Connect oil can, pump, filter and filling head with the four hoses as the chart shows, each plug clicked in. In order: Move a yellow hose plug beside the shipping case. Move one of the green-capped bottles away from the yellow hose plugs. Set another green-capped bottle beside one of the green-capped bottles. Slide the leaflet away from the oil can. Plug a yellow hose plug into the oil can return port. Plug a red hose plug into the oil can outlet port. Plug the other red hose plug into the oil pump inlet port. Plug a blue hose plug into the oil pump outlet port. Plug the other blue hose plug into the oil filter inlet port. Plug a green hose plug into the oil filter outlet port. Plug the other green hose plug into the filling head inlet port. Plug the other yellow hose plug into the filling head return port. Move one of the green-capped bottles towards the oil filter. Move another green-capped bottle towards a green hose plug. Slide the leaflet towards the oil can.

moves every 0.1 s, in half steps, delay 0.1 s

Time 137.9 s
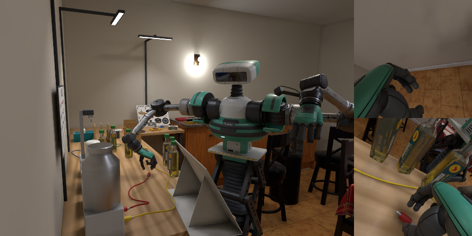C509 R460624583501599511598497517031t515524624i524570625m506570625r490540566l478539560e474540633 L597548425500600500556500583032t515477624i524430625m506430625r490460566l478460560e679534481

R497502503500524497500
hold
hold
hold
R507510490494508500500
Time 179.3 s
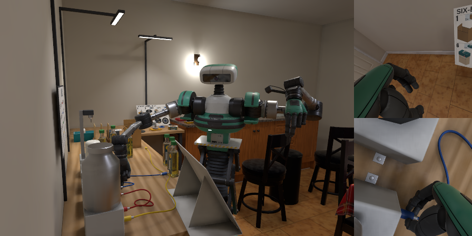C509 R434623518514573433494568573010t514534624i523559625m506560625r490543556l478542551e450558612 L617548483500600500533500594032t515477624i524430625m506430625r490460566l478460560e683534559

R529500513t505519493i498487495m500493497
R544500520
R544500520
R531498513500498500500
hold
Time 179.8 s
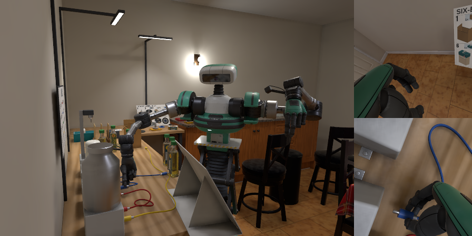C509 R443623522513572432494569572010t515534624i524559625m506559625r490543556l478542551e448558618 L617548483500600500533500594032t515477624i524430625m506430625r490460566l478460560e683534559

R501500501
hold
hold
R497500500
R481502493497496503500
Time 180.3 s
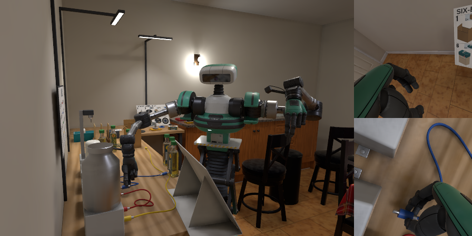C509 R443623522514572432493569572010t515534624i524559625m506559625r490543556l478542551e448558618 L617548483500600500533500594032t515477624i524430625m506430625r490460566l478460560e683534559

R466504487497492506500
R464504485
R473502488
R480498492499500501500
R484498493
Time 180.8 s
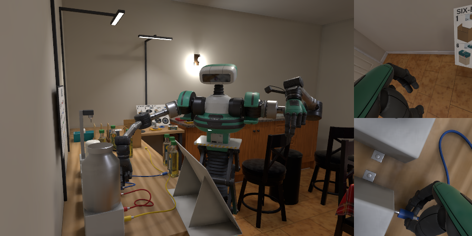C509 R436624519515572432489569571010t515534624i524559625m506559625r490543556l478542551e449558615 L617548483500600500533500594032t515477624i524430625m506430625r490460566l478460560e683534559

R486498495
R489498495
R490498496
R490498496
hold
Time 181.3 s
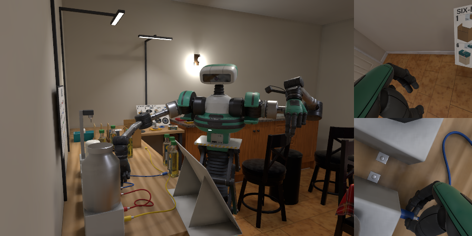C509 R434624518515572432489569571010t514534624i524559625m506560625r490543556l478542551e450558613 L618548484500600500533500594032t515477624i524430625m506430625r490460566l478460560e683534559

hold
R509496505t506519493
R527496515
R543498522
R546498521
R530496515
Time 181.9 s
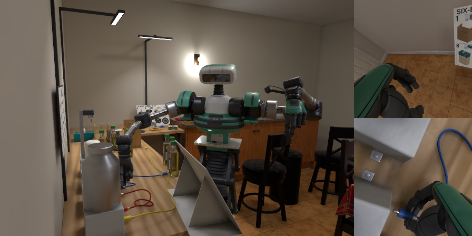C509 R440624521514572432489570571010t515534624i524559625m506559625r490543556l478542551e448558619 L617548483500600500533500594032t515477624i524430625m506430625r490460566l478460560e682534559

hold
hold
hold
hold
R483496492499496501500
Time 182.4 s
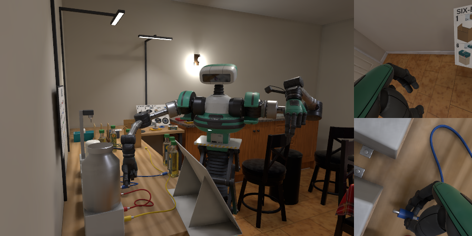C509 R442623522514572432489570571010t515534624i524559625m506559625r490543556l478542551e448558619 L617548483500600500533500594032t515477624i524430625m506430625r490460566l478460560e683534559

R467496485499494504500
R464496485499496504500
R474498489
R480498492
R484498493
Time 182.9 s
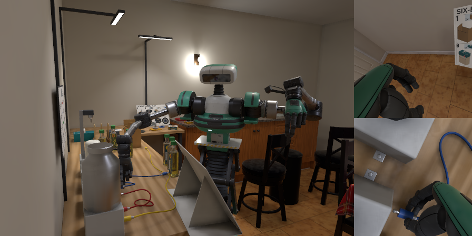C509 R436623519515572432485570570010t515534624i524559625m506559624r490543556l478542551e449558616 L617548483500600500533500594032t515477624i524430625m506430625r490460566l478460560e683534559

R486498495
R489498495
R493500496500502500500
Rt499506498i499497499m500497499
R499500499t500506498i499496499m500499500
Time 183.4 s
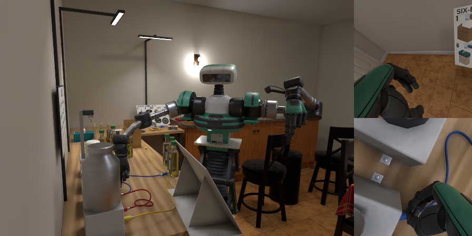C509 R433623518514572432486570570000t517545621i523553623m506553622r490543556l478542551e450558614 L617548483500600500533500594032t515477624i524430625m506430625r490460566l478460560e683534559

Rt498492504i501503502m501504504r500497510l501498509
Rt499496503i501499501m501501503
Ri501498501m500499502
R503498503t500494500i500504500m500504500r500500502l500500502
R512488517t500489500i500511500m500510500r500500501
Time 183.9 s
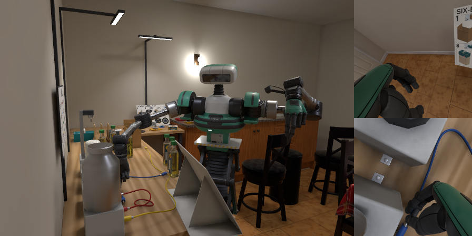C509 R433623518514572432486570570000t515540624i524553625m506554625r490540566l479539560e449558614 L617548483500600500533500594032t515477624i524430625m506430625r490460566l478460560e683534559

R522478532t500484500i500516500m500515500
R529472539
R529472539
R525474535507500498500
R519478529516502498500m500501500
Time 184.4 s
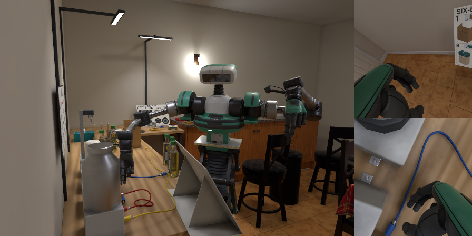C509 R439616527514572432486569571030t515524624i524570625m506569625r490540566l479539559e446554624 L617548483500600500533500594032t515477624i524430625m506430625r490460566l478460560e683534559

R512488520527504498500
R506498517534508499500
R505506521538510500500
R502510530537512502500
R501514542537512502500
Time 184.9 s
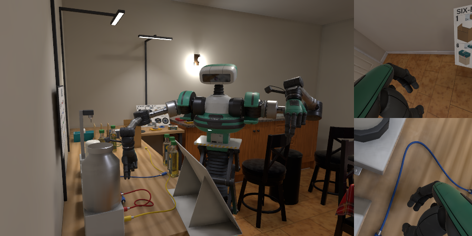C509 R441616533511587451491550586031t515524624i524570625m506570625r490540566l479539559e448554616 L617548483500600500533500594032t515477624i524430625m506430625r490460566l478460560e683534559

R500516555537514505500
R497516569536514506500
R492518581536516509500
R487516592534516508500
R485514597533516506500
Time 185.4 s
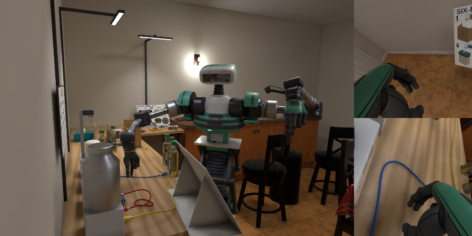C509 R440621550501598480501520598031t515524624i524570625m506570625r490540566l479539559e448555618 L617548483500600500533500594032t515477624i524430625m506430625r490460566l478460560e683534559

R484510595530514506500e488486533
R485510588527512506500e488480533
R485506574521510504500
R489504558516508501500
R492502534510504501500
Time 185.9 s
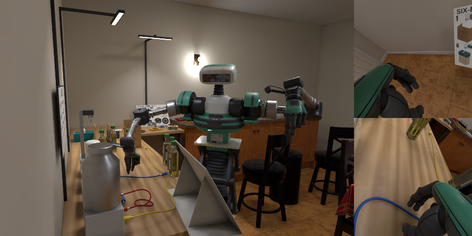C509 R436623574496600503512498599031t515524624i524570625m506570625r490540566l479539559e445552626 L617548483500600500533500594032t515477624i524430625m506430625r490460566l478460560e683534559

R498502514504502501500
hold
hold
hold
hold
R494514500
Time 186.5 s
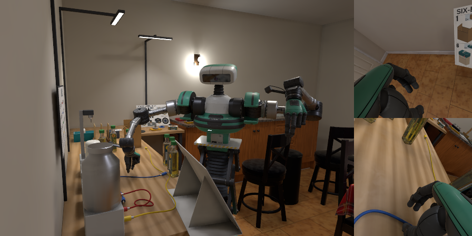C509 R435624576495600505513496599031t515524624i524570625m506570625r490540566l479539559e445552626 L617548483500600500533500594032t515477624i524430625m506430625r490460566l478460560e683534558

R489530503
R489536503
R494532500
R499528501
R500524500
